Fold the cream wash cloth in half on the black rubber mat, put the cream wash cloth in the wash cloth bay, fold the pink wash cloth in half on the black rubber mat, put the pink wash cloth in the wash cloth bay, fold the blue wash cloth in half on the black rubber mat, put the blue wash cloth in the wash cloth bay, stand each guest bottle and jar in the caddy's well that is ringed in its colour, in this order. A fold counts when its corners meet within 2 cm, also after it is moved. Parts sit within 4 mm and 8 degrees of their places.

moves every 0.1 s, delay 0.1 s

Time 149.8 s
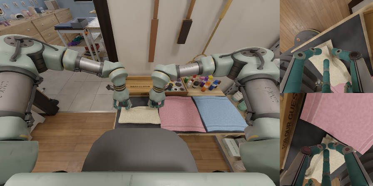C548 R525622334500600500500500400005t500492647i511506647m490506647e590541320 L476621331500599490500510599027t500523645i518490644m482489645e414533320 E500549

R500508499t500504500i495498500m505497500 L500508499i504497502
R500508499i495498500m505497500 L500508499
R500507499i495497499 L500507499
R500506499t500505498i496497498m505497497 L500506499
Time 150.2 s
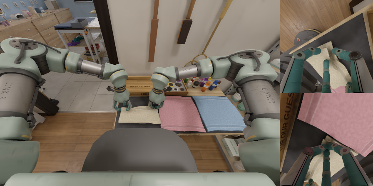C548 R525625334500600500500500400000t500493648i508505648m493504648e590543320 L476624331500599490500510599035t500526646i522487646m478487647e415535320 E500549

R500505499t500507497i494496497m507496496 L500505499
R500504499t500517491i482490488m519489487 L500505499
R500503499t500526483i471483475m530482474 L500504499
R500503499t500530477i466480466m535479465 L500503499
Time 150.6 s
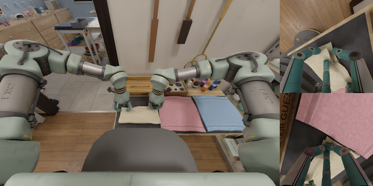C548 R525627334500600500500500400000t500496647i505505647m495505647e590545320 L476626331500599490500510599036t500526646i522487646m478487647e415536320 E500549

hold
Ri467480468
Rt500529478
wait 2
Lt500495500i496502500m504502500
hold
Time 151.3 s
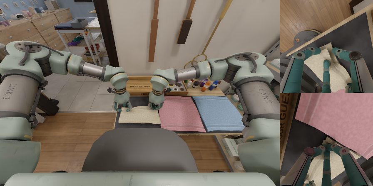C548 R525627334500600500500500400000t500497647i505505646m495505647e590545320 L476626331500599490500510599035t500526646i522487646m478487647e415537321 E500549

Li496502500m505502500
Lt500495500i496503500m505503500
Lt500495500i496503500m505503500
Li496503500m505503500
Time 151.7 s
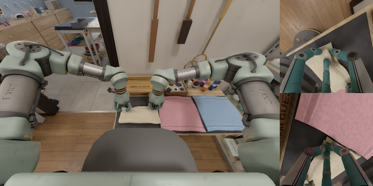C548 R525627334500600500500500400000t500497647i505505646m495505647e590545320 L476626331500599490500510599024t500520646i518490647m482490647e415537321 E500549

Lt500495500i496503500m505503499
Lt500495500i496502500m506503499
Lt500495500i495502500m506503499
Lt500495500i495503500m505503500
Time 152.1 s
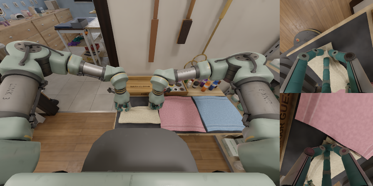C548 R525627334500600500500500400000t500497647i505505646m495505647e590545320 L476626331500599490500510599014t500514647i514492647m487492647e415537321 E500549

Lt500495500i495503500m505504500
Lt500494499i495503499m506504499
Lt500493499i494503499m505504498
Lt500498499i493504499m503503498
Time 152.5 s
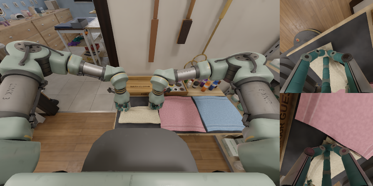C548 R525627334500600500500500400000t500497647i505505646m495505647e590545321 L476626331500599490500510599009t500511648i510494648m488492649e415537321 E500549

hold
Lt500491496i491505495m510507494
Lt500479489i478513483m524515484
Lt500470481i467519470m535521471
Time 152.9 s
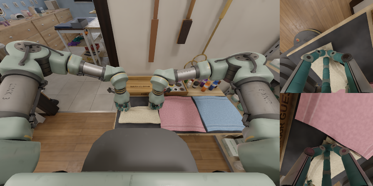C548 R525627334500600500500500400000t500497647i505505646m495505647e590545321 L476626331500599490500510599007t500510648i509495648m489492648e415537321 E500549

Lt500468478i464521465m538523466
Lm537523466
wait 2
L500498498501500500500
L499496497502500500500
L499493496504500500500
L499491495506500500500
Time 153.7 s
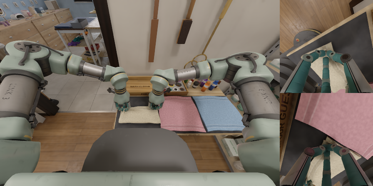C548 R525627334500600500500500400000t500497647i505505646m495505647e590545320 L476626331500600491500509600005t500509647i508495648m490492648e414536320 E500549

L499490495508500500500
L499490494509500500500
L498492494509500500500
L498493494509500500500
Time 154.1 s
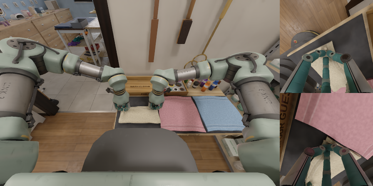C548 R525627334500600500500500400000t500497647i505505646m495505647e590545320 L475623330500600499500501600005t500509647i508495648m490492648e413533319 E500549

L498494495509500500500
L499494496510500500500
L499495496509500500500e502493499
L499496497508500500500
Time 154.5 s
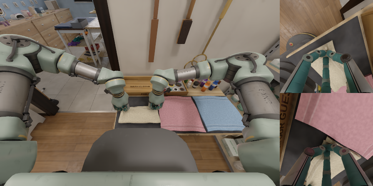C548 R525627334500600500500500400000t500497647i505505646m495505647e590545320 L475622329500600509500491600005t500509647i508495648m490492648e412531319 E500549

L499497497507500500500
L499497498506500500500
L499498498
hold
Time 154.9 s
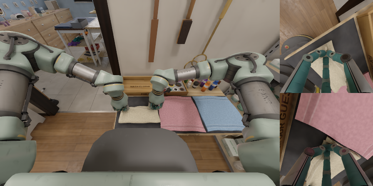C548 R525628334500600500500500400000t500497647i505505646m495505647e590545321 L475621328500599517500483599005t500509647i508495648m490492648e413530318 E500549

L500499499
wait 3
L499499499
L498499499
L497500500
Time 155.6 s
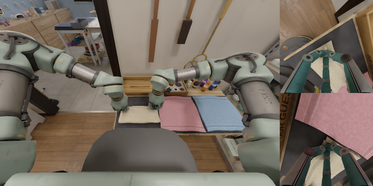C548 R525628334500600500500500400000t500497647i505505646m495505647e590545321 L475621328500598517500483598005t500509647i508495648m490492648e413530318 E500549

L496500500
hold
L497499500
L498499500
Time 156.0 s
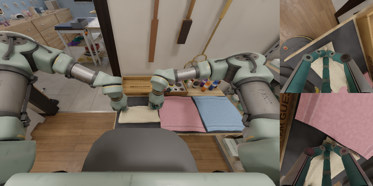C548 R525628334500600500500500400000t500497647i505505646m495505647e590545321 L474621329500598517500483598005t500509647i508495648m490492648e412530318 E500549

hold
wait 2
Lt500470479i465520467m536523467
Lt500481486i476514478m526517478
Lt500504496i499501494m503504494
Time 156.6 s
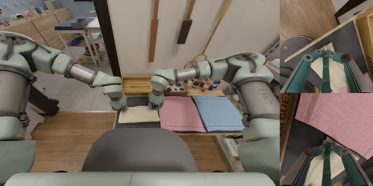C548 R525628334500600500500500400000t500497647i505505646m495505647e590545321 L473621329500598517500483598005t500509647i508495648m490492648e411530318 E500549

Lt500520499i516491499m486493499
Lt500522500i519488500m482491500
Lt500520502i521485502m481489501
Lt500508501i510493501m490494501
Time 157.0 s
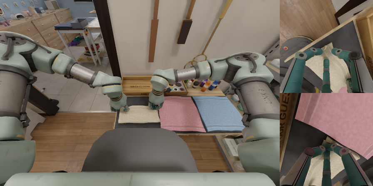C548 R525628334500600500500500400000t500497647i505505646m495505647e590545321 L473621329500598517500483598042t500530646i525486646m475486646e411530318 E500549

Lt500501500i503498500m497498500
Li499501500m501501500
Lm502501500
Lt500499500
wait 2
L499498499501500497500
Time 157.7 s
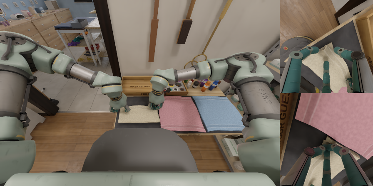C548 R525628334500600500500500400000t500497647i505505646m495505647e590545321 L473621329500598517500483598046t500531646i527484646m473485646e411530318 E500549

L498498500501500493500
L496498500502499490500
L495498501502499487500
L494498501502499486500
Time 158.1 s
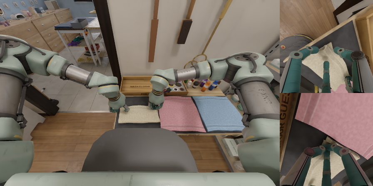C548 R525628334500600500500500400000t500497647i505505646m495505647e590545320 L472621329508598519498481598046t500531646i527484646m473485646e405532315 E500549

L495498501502499484500
L495498501503500484500
L495498502503500484500
L495499501503500484500
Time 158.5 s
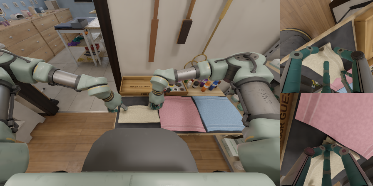C548 R525628334500600500500500400000t500497647i505505646m495505647e590545321 L471621330525594521494480598046t500531646i527484646m473485646e392538309 E500549

L496499502503499485500e469517477
L496499501502499487500
L497499501502499490500
L499500500501500494500
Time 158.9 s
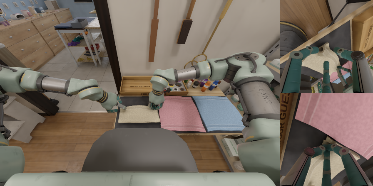C548 R525627334500600500500500400000t500497647i505505646m495505647e590545321 L470620331538589524490478597046t500531646i527484646m473485646e384543302 E500549

L500501500
L502503500
L502505500
L502506500
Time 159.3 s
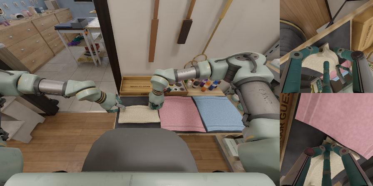C548 R525627334500600500500500400000t500497647i505505646m495505647e590545321 L470621331541588524489478597046t500531646i527484646m473485646e383545301 E500549

L502506499
L503504499
L504502499
L507501499
